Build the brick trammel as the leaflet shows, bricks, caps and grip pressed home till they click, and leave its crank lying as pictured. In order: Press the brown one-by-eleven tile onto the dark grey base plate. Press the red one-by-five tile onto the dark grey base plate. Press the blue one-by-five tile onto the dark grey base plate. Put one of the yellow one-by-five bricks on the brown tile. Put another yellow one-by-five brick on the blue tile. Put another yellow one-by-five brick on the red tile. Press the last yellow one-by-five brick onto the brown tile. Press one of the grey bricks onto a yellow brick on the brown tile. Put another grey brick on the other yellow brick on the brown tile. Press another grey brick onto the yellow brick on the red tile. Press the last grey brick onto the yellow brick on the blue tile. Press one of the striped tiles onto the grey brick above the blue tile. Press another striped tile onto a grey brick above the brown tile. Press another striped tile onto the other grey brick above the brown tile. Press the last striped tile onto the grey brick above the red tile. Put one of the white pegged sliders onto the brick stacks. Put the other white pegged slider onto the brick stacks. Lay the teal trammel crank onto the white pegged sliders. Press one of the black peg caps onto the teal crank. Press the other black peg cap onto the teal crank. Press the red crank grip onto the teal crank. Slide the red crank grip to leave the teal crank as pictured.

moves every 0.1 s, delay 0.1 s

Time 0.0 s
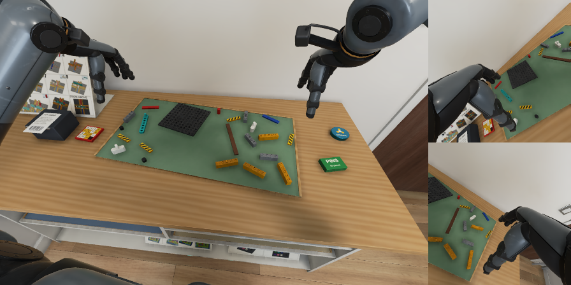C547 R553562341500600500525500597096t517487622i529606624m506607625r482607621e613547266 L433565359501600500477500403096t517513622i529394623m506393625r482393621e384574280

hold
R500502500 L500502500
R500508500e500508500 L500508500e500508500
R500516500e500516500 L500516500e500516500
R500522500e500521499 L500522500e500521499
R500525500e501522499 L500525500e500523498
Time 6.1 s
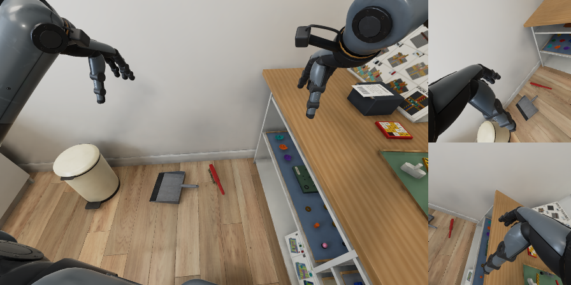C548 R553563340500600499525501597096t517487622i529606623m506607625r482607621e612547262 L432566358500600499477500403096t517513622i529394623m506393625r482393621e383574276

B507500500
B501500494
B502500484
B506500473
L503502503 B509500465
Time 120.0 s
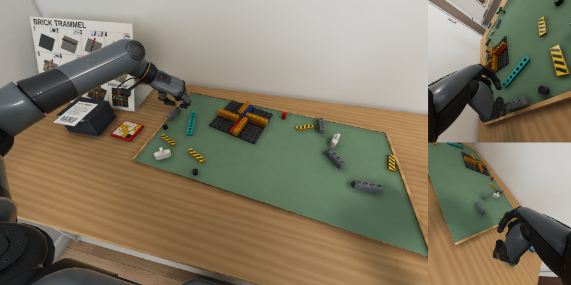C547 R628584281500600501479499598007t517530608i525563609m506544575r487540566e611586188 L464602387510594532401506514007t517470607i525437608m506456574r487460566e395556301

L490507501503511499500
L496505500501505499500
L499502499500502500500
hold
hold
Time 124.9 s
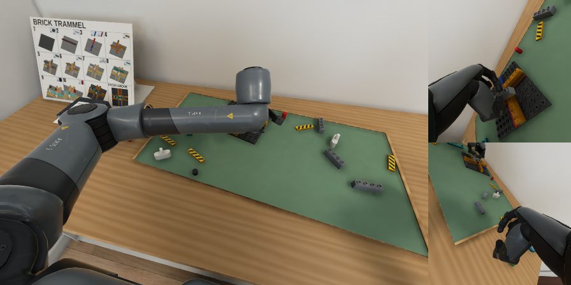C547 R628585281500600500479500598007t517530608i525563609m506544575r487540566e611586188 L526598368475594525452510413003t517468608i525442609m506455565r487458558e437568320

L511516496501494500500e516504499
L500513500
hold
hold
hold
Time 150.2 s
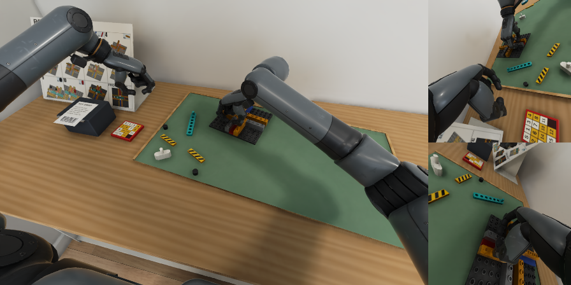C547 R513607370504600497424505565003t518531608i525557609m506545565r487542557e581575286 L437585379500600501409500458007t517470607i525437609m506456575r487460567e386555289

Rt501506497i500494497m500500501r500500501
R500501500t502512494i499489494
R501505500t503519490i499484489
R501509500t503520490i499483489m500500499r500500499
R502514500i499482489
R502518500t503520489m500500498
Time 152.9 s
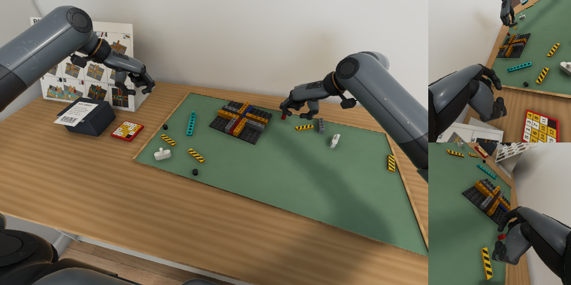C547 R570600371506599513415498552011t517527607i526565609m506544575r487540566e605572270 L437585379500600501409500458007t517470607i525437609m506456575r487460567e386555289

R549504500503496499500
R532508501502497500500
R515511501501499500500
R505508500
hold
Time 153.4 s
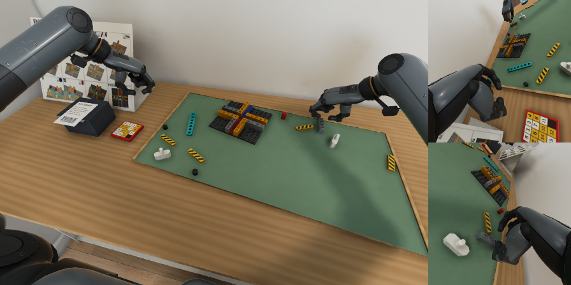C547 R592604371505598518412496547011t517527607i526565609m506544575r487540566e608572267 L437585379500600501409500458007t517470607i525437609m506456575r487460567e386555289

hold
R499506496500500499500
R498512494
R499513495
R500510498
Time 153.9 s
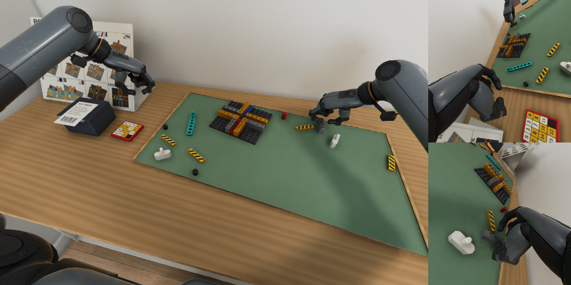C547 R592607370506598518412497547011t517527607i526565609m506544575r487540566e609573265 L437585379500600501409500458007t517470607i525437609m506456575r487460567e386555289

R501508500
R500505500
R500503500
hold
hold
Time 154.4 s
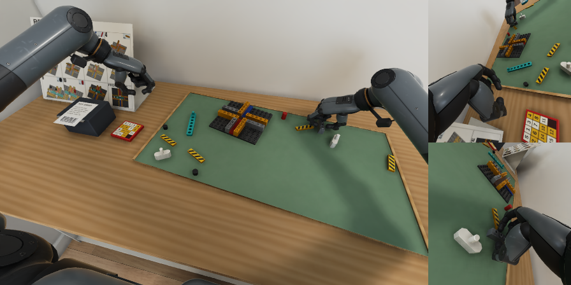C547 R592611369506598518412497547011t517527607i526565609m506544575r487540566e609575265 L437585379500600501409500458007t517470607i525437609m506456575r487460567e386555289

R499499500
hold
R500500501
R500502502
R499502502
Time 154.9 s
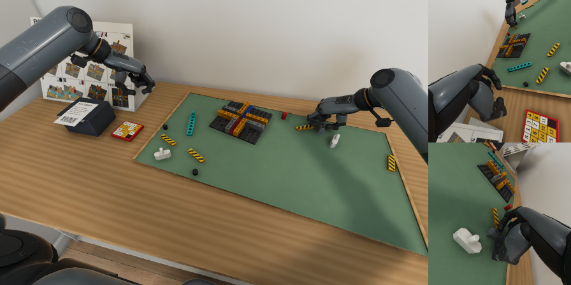C547 R592611370506598518412497547011t517527607i526565609m506544575r487540566e608575265 L437585379500600501409500458007t517470607i525437609m506456575r487460567e386555289

R499502502
R499502502
R499502502
R500503502
R501500499i500501501
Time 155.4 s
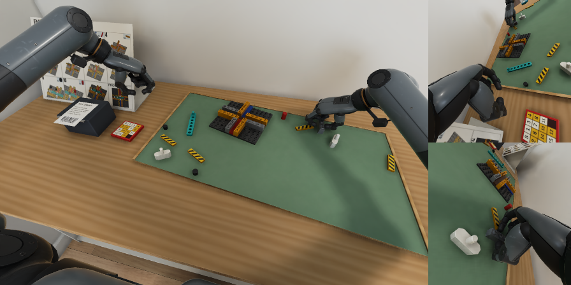C547 R591612371506598518412497547011t517527607i526564608m506544575r487540566e607575266 L437585379500600501409500458007t517470607i525437609m506456575r487460567e386555289

Ri500502501
Ri500502501
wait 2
Ri500501501
R500499500
R500496500
R500493500
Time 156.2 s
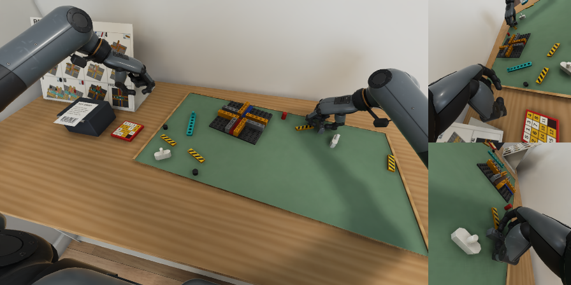C547 R591611370506598518412497547012t517527607i526566609m506544575r487540566e608575266 L437585379500600501409500458007t517470607i525437609m506456575r487460567e386555289

R500493500i500499500
R500496499
Ri500499499
R501500500
hold
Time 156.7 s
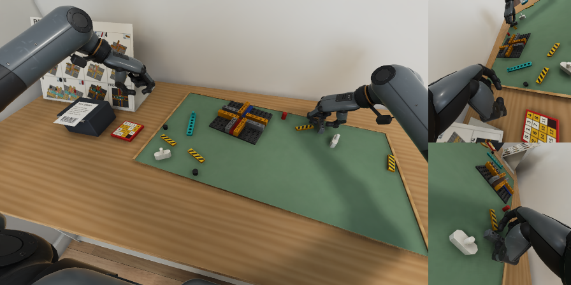C547 R591609370506598518412497547011t517527607i526566609m506544575r487540566e608574266 L437585379500600501409500458007t517470607i525437609m506456575r487460567e386555289

hold
Rt500505500i499495500
hold
hold
Ri499495500
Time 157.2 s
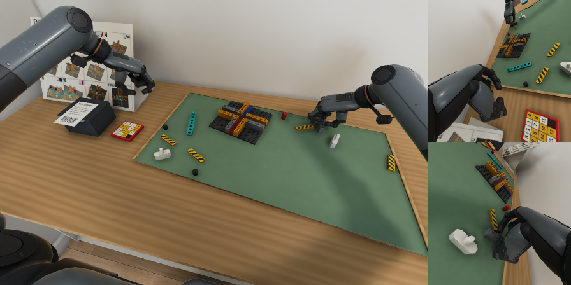C547 R591609370506598518412497547005t517530608i525561609m506544575r487540566e608574266 L437585379500600501409500458007t517470607i525437609m506456575r487460567e386555289

Rt500501500i499495500
Rt500501500
hold
Rt501501499i500499499m500500499
Rt501503498i500497498m500500497r500500497
hold
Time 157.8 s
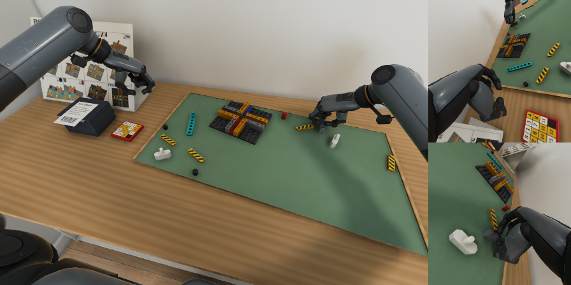C547 R591609370506598518412497547002t517531608i525557609m506544575r487540566e608574266 L437585379500600501409500458007t517470607i525437609m506456575r487460567e386555289

Rt500504498i499496498m500500497
R500499500m500500497r500500497
R500498500m500500497r500500497
R500497500m500500497
R500496500m500500497r500500497
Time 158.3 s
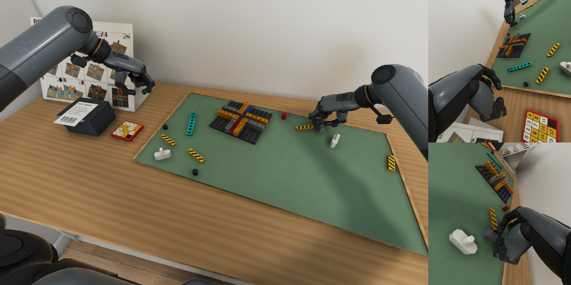C547 R591609370506598518412497547003t517531607i525557609m506544569r487540561e608574266 L437585379500600501409500458007t517470607i525437609m506456575r487460567e386555289

R499493500
R499490500m500500497r500501498
R500488500
R500490499
hold
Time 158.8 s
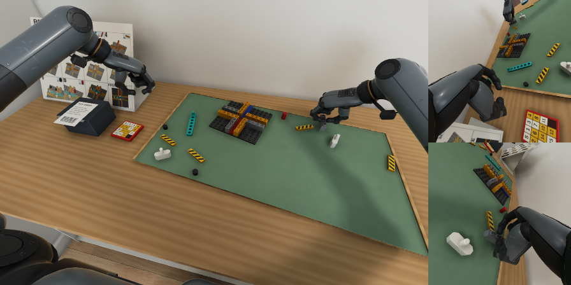C547 R591605370506598518412497547003t517531607i525557609m506544566r487541559e608573266 L437585379500600501409500458007t517470607i525437609m506456575r487460567e386555289

R500499500
hold
hold
R500491500
R498483500
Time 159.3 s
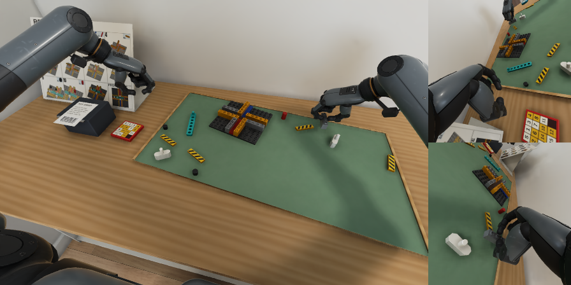C547 R591603370506598518412497547003t517531607i525557609m506544565r487541559e608572266 L437585379500600501409500458007t517470607i525437609m506456575r487460567e386555289

R489482504500501500500
R477486509500503500500
R460492515500505500500
R447497519500506501500
R442499521500506501500
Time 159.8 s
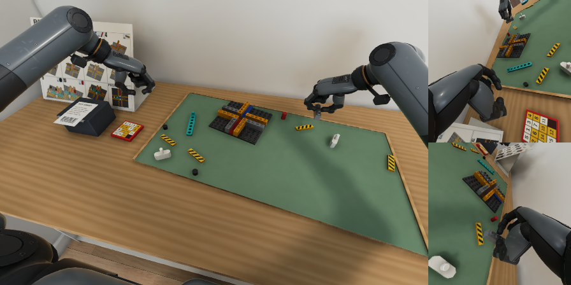C547 R581596374507598518414497550003t517531607i525557609m506544565r487541559e605570271 L437585379500600501409500458007t517470607i525437609m506456575r487460567e386555289

R441500521501507501500
R441501521501507501500
R441502521501507502500e472498521
R449507519501506501500
R459512515501505501500
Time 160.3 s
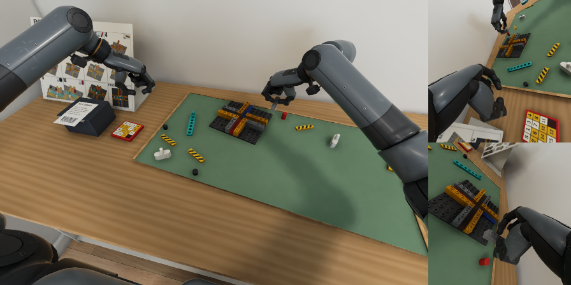C547 R549596386506598517421494561003t517531607i525557609m506544565r487541559e591570283 L437585379500600501409500458007t517470607i525437609m506456575r487460567e386555289

R477517508501503501500
R494518502
R501512500
R501504500
hold
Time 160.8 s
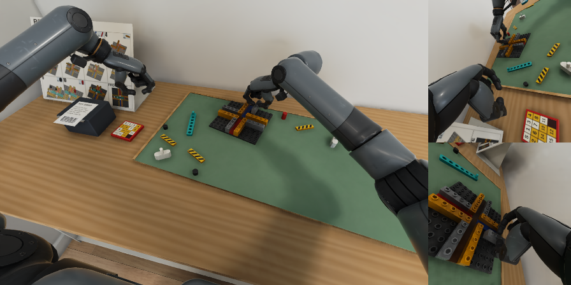C547 R537604390506598518424493565003t517531607i525557609m506544565r487541559e584573286 L437585379500600501409500458007t517470607i525437609m506456575r487460567e386555289

hold
R495503499
R491506498
R493506499
R497504500500501500500
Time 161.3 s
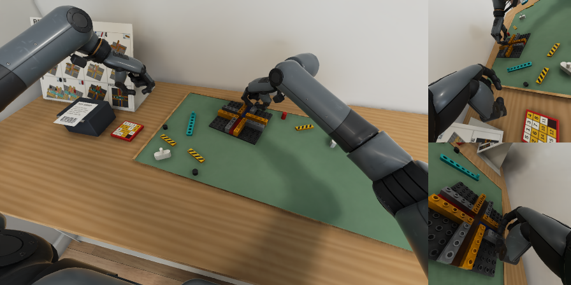C547 R535605390506598518424493565003t517531607i525557609m506544565r487541559e583574286 L437585379500600501409500458007t517470607i525437609m506456575r487460567e386555289

R499503500
R499502499
hold
R499501499
hold
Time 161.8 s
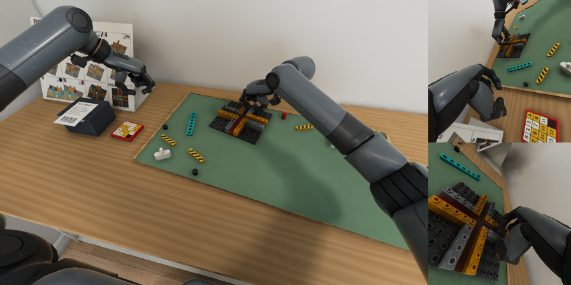C547 R534607390506598518425493565003t517531607i525557609m506544565r487541559e583575286 L437585379500600501409500458007t517470607i525437609m506456575r487460567e386555289

hold
hold
R499501500500499500500
R498501500
hold
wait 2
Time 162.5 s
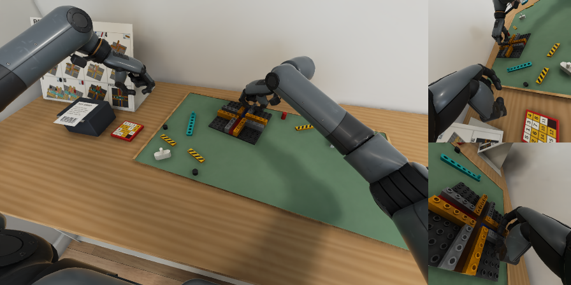C547 R534607390506598518424493565003t517531607i525557609m506544565r487541559e583575286 L437585379500600501409500458007t517470607i525437609m506456575r487460567e386555289

Rt501502500i500498499
R500500499t500501500i500501500
Rt500499500
R500500500499500500500t500498500i500502500
R501497501495500501500t500497500i500503500
R502494502491500503500t500497500i500504500
R501493503488500504500t500499500i500505500m500500502r500500502
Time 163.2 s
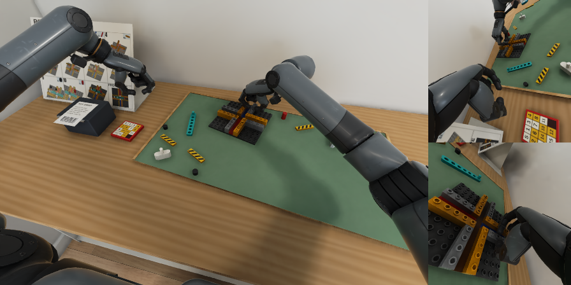C547 R534606390505599515424494565005t517529607i525558609m506544565r487541559e582574287 L437585379500600501409500458007t517470607i525437609m506456575r487460567e386555289

R500495502489499504500t500501500m500500506r500499505
R500496501493499502500m500500506r500499506
Rt501501500m500500506r500499505
Rm500500504r500500503
Rm500500503r500500502
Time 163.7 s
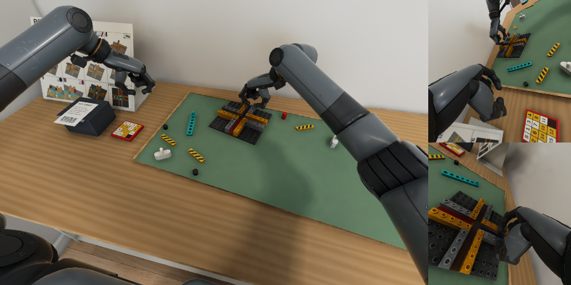C547 R534604390500600500424501565007t517529607i525563609m506544571r487540564e575567291 L437585379500600501409500458007t517470607i525437609m506456575r487460567e386555289

Rt500502500i500497500m500500502
Rt500504500i500495500r500500501
Rt500504500
Rt500503500i500495500
Rt500502500i500495500
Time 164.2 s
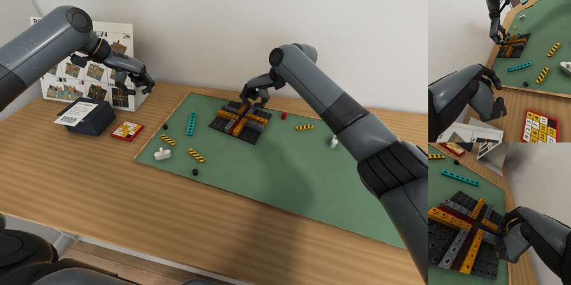C547 R534604390500600500424501565002t517533607i525559609m506543575r487540566e576567291 L437585379500600501409500458007t517470607i525437609m506456575r487460567e386555289

Rt500502500i500495500
Rt500503500i500495500
Rt500504500i500495500
Rt500504500
Rt500504500
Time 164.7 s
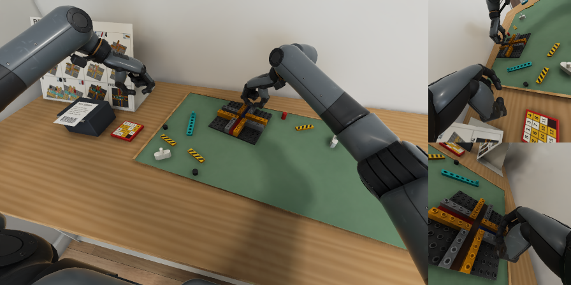C547 R534604390500600500424501565000t517537608i524551609m506543575r487540567e576567291 L437585379500600501409500458007t517470607i525437609m506456575r487460567e386555289

R500501500t500504500
R501505500t500504500
R502510500t500502498i500497498m500500499r500500499
R502511500m500500497r500500497
R503514500t501506497i499493496
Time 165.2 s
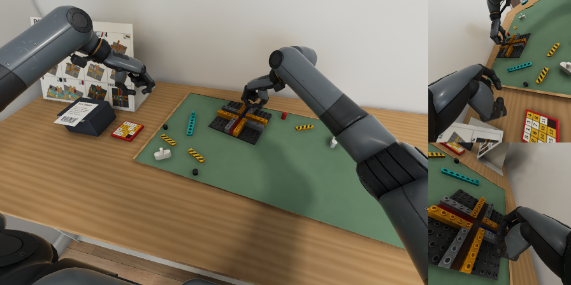C547 R534606390500600500424500565000t517540607i524550608m506543574r487540566e576568291 L437585379500600501409500458007t517470607i525437609m506456575r487460567e386555290

R503513500500500500500t502512494i499489493m500500497r500500497
Rt503514493i499487492m500500497r500500497
Rm500500497
Rm500500497r500500497
Rm500500497r500500497
Rm500500497
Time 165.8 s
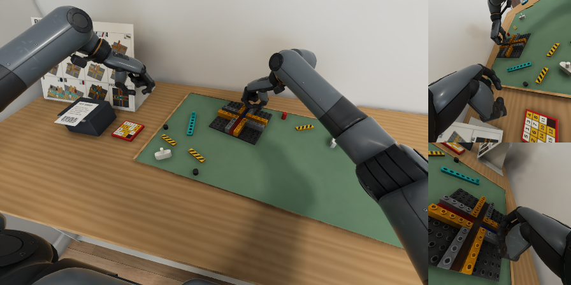C547 R534607391500600501424499565000t516541605i524549607m506544569r487540561e576569291 L438585379500600501409500458007t517470607i525437609m506456575r487460567e386555290

R503509500i499488493r500500498
R502501500t503506497i500494496m500500501r500500501
R500493499t502495501i501507500m500500505r500500505
R494490494500496500500t501487502i501516502m500500506r500500507
R487489487501490500500t501486502m500501506
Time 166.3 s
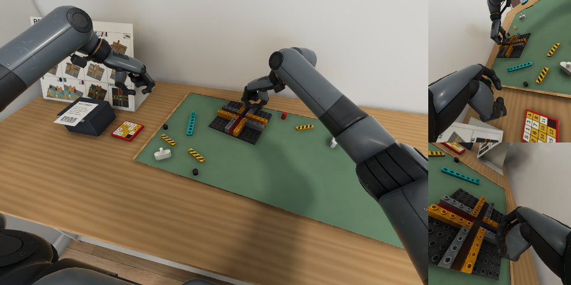C547 R534606390500600500424500565000t516541606i524550607m506543568r487540560e576568291 L437585379500600501409500458007t517470607i525437609m506456575r487460567e386555289

R477493476500482500500i501511502m500500505r500500504
R468496467500476500500m500500503e503504498
R461499460500471500500t500499500e501504499
R459500457499468500500
R456500454499467500500
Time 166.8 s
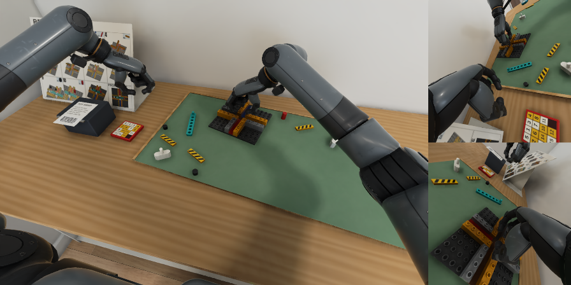C547 R520603376500600501406500533011t517527608i526566609m506544575r487540567e577570290 L437585379500600501409500458007t517470607i525437609m506456575r487460567e386555289

R456500455500467500500
R456500455499467500500
R457500455499467500500
R459502457499469500500
R464505463499473500500e479495506
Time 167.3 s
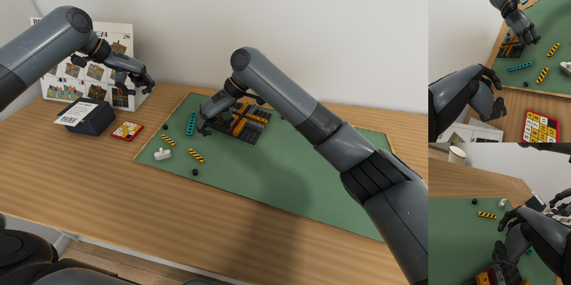C547 R496603351500600501404500471011t517527608i526566609m506544575r487540567e569572291 L437585379500600501409500458007t517470607i525437609m506456575r487460567e386555289

R474508473500479500500e487491505
R486509485500487500500e491495503
R494506493499494500500e494499501
Re498500500
hold
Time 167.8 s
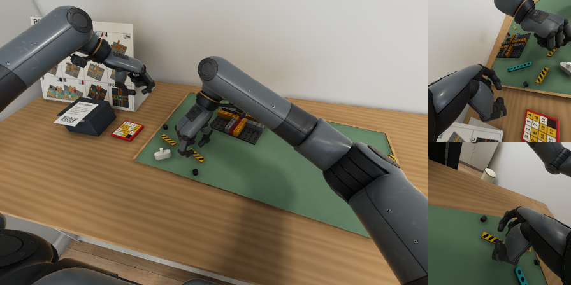C547 R484606338500600500419501441011t517527608i526566609m506544575r487540567e562570293 L437585379500600501409500458007t517470607i525437609m506456575r487460567e386555289

hold
R499506499
R499513498500501500500
R500514498
R500512499500501500500
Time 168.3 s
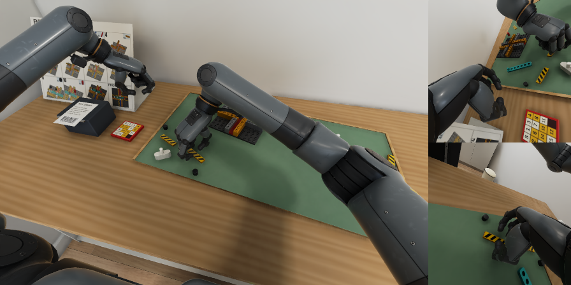C547 R484610338501600500419500442011t517527608i526566609m506544575r487540567e562572293 L437585379500600501409500458007t517470607i525437609m506456575r487460567e386555289

R500509500
R500506500
R500503500
hold
hold
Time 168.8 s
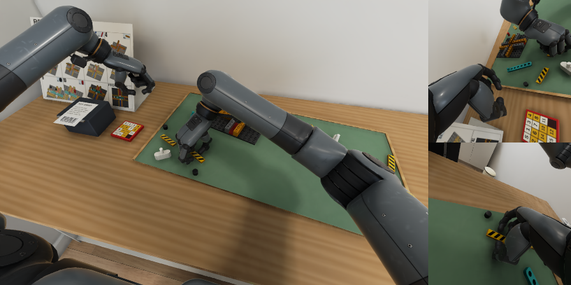C547 R484613338500600500418500443011t517527608i526566609m506544575r487540567e562574292 L437585379500600501409500458007t517470607i525437609m506456575r487460567e386555289

R500499500t500503500i500497500
R500498500t500505500i500495500
Ri500495500
Ri500495500
Ri500495500
Ri500495500
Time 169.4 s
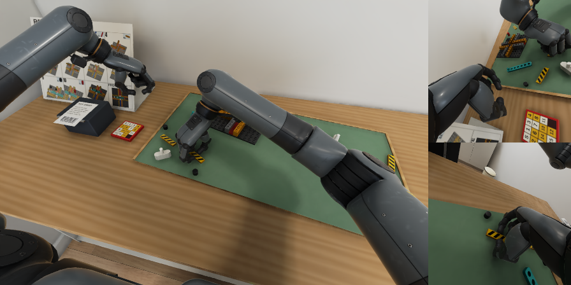C547 R483613338500600500418500443003t518532608i525560609m506544575r487540567e562574292 L437585379500600501409500458007t517470607i525437609m506456575r487460567e386555289

Rt500497500i500499499
Rt500499499m500500498r500500498
R500500500t500502499i500498499m500500497
R500499500i500497499r500500497
R500497500t500502500m500500498
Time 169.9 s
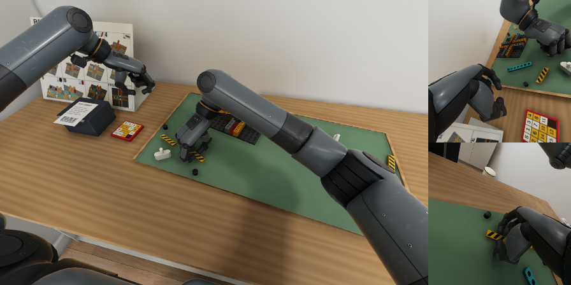C547 R483613338501600500418500443003t517531607i525557609m506544572r487540565e562574292 L437585379500600501409500458007t517470607i525437609m506456575r487460567e386555289

R500496499
R500490499m500500499
R501483501500501500500
R507479507500506500500
R515479514500512500500
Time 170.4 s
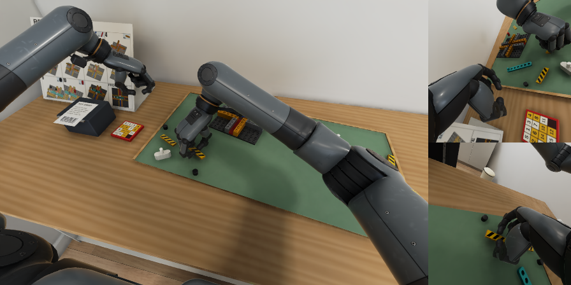C547 R485606339501600500416501446003t517531608i525557609m506544571r487540564e563571293 L437585379500600501409500458007t517470607i525437609m506456575r487460567e386555289

R526486526500520501500
R536493537500527501500e525496496
R541498542499530501500e524496495
R541499543500531501500
R541500543500531500500
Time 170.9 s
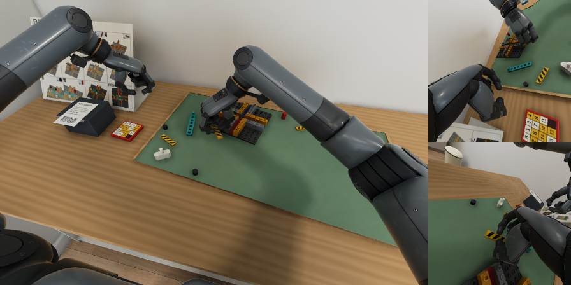C547 R501602356499600499401499487003t517531608i525557609m506544571r487540564e573569291 L437585379500600501409500458007t517470607i525437609m506456575r487460567e386555289

R541500542500531500500
R542500543501531500500
R542501543501530500500
R538501540501528501500
R533502534501525500500
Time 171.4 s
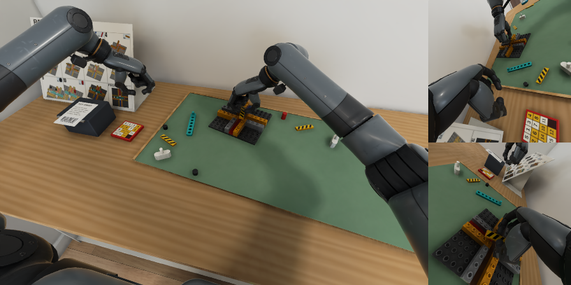C547 R524602380498600500410498544003t517531608i525557609m506544571r487540564e579567290 L437585379500600501409500458007t517470607i525437609m506456575r487460567e386555289

R524503525501519500500
R515504516501513500500
R507503508
hold
R499500500501500499500
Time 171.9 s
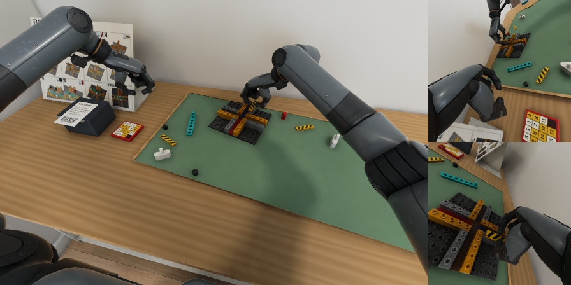C547 R534603390498600501424498565003t517531608i525557609m506544571r487540564e578566290 L437585379500600501409500458007t517470607i525437609m506456575r487460567e386555289

hold
hold
R500502499499500501500
R499504499
R499504500499500501500
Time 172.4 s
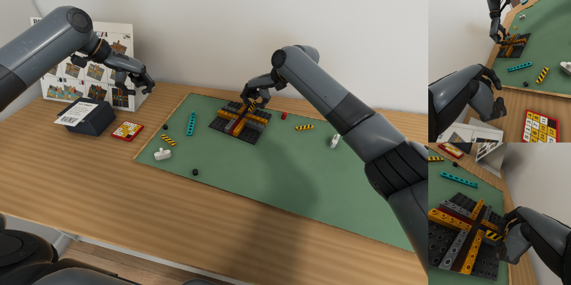C547 R534604390498600501424498565003t517531608i525557609m506544571r487540564e578566290 L437585379500600501409500458007t517470607i525437609m506456575r487460567e386555289

R499503500
R500502500
R500502500
hold
hold
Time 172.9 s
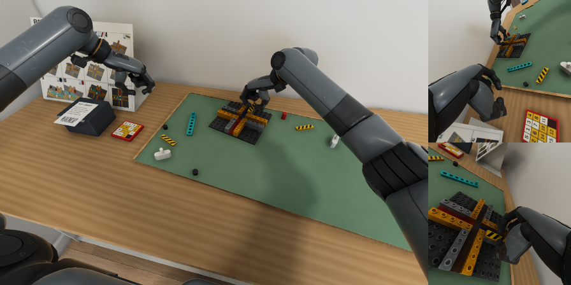C547 R534605390497600500424497565003t517531608i525557609m506544571r487540564e577567291 L437585379500600501409500458007t517470607i525437609m506456575r487460567e386555289

Rt500501499i500499500
R500500500t500501500i500500501
Rt500499500i500501500
R500499500t500498500i500502500
R501497500500500499500t500497500i500503499
R501494500500500497500i500505500m500500501r500500501
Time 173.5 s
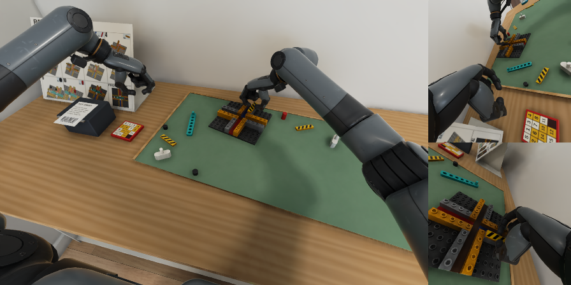C547 R534605390497600500424498565004t517530608i525558609m506544571r487540564e577567290 L437585379500600501409500458007t517470607i525437609m506456575r487460567e386555289

R501495500t501500500m500500502r500500502
Rt500501500m500500503
Rr500500502
Ri500501500m500500502
Rt500503500i500497500r500500501
Rt500505500i499495500
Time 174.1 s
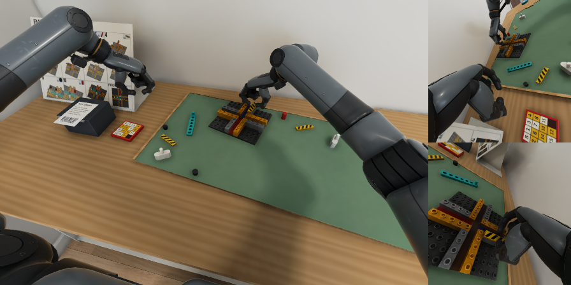C547 R534604390500600500424500565007t517529608i525562609m506544574r487540566e577566291 L437585379500600501409500458007t517470607i525437609m506456575r487460567e386555289

hold
Ri499495500
Rt500503500i499495500
Ri499495500
Rt500503500i499495500
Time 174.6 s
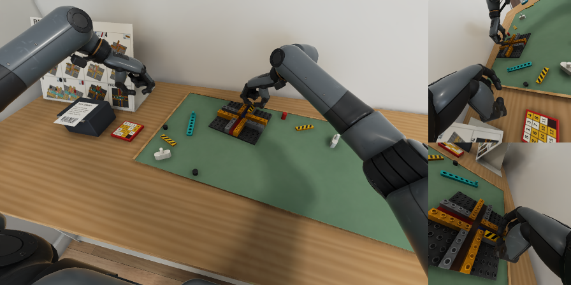C547 R534604390500600500424500565000t517534608i525556609m506544575r487540566e577566291 L437585379500600501409500458007t517470607i525437609m506456575r487460567e386555289

Rt500504500
R500501499t500504500
R500505499t500504500i500499500e502500500
R501509500t500502500e501501500
R502511500t501503498i500495497m500500499r500500499e500503500
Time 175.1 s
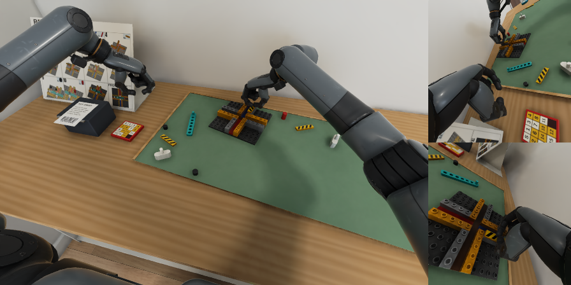C547 R534605390500600500424500565000t517539608i524551609m506544575r487540566e578566291 L437585379500600501409500458007t517470607i525437609m506456575r487460567e386555289

R502514500t501508496i499490494m500500497r500500497
R502512500t503513493i499486491
R502511500499500499500t503513493m500500497r500500497
Ri499488492m500500497r500500497
Rm500500497r500500497
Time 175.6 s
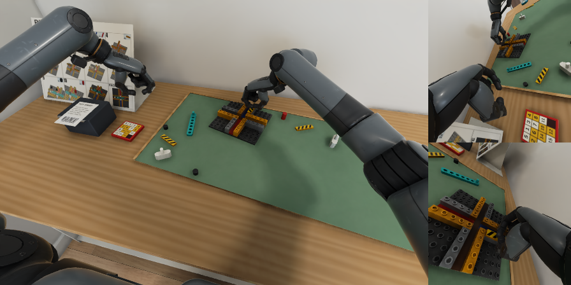C547 R534606390499600501424499565000t516541606i524549607m506544572r487540564e578566291 L437585379500600501409500458007t517470607i525437609m506456575r487460567e386555290

Rm500500497r500500497
Rm500500497r500500497
R502509500t503512494
R501502500t503507497i500495496m500500501r500500501
R501494499499501499500t502497500i501506500m500500505r500500505
